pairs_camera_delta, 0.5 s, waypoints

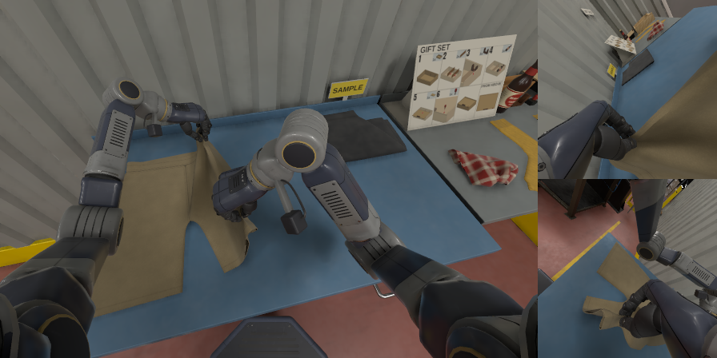R -60 75 484, 2 49 87, -99 13 -5, 0, tips 13 38 125, 21 51 126, 8 55 126, -13 49 122, -28 49 109. L -204 -131 719, 11 48 87, -87 46 -15, 0, tips 16 -37 125, 22 -50 126, 5 -51 126, -12 -47 122, -28 -49 109. Base. Head 0 53. Camera 1448, 0 -60 -80

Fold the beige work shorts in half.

R: position x=+2 y=+0 z=+0 rotation rx=-0.2 ry=-0.1 rz=+0.1 thumb thumb_x=+8 thumb_y=+44 thumb_z=-25 index index_x=-2 index_y=-23 index_z=-12 middle middle_x=-3 middle_y=-14 middle_z=-7 ring ring_x=+0 ring_y=-1 ring_z=-1 little little_x=+0 little_y=+0 little_z=+0 | L: position x=+2 y=+0 z=+0 rotation rx=-0.3 ry=-0.4 rz=+0.2 thumb thumb_x=+5 thumb_y=-43 thumb_z=-25 index index_x=-5 index_y=+25 index_z=-13 middle middle_x=+0 middle_y=+13 middle_z=-7 ring ring_x=+0 ring_y=+0 ring_z=+0 little little_x=+0 little_y=+0 little_z=+0 | base forward=-21 left=+47 turn_left=-2.2 | head pan=+0.4 tilt=-0.9
